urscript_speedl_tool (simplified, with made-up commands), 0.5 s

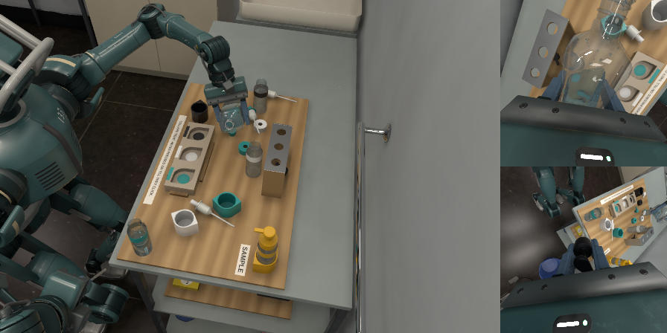R -270 679 268, -4 79 61, 37 -56 74, 29. L -17 807 815, 25 91 -34, -97 24 -9, 61. Base. Camera 1004, 3 78 63, 100 -3 0

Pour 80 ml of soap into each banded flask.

right: speedl(in_tool([0.000, 0.000, 0.000, 0.00, 0.00, 0.00]), a=5)
right: rq_move(255)
left: speedl(in_tool([-0.128, -0.073, 0.086, 0.23, -0.01, -0.21]), a=5)
left: rq_move(136)
set_base([0.000, 0.000, 0.000])
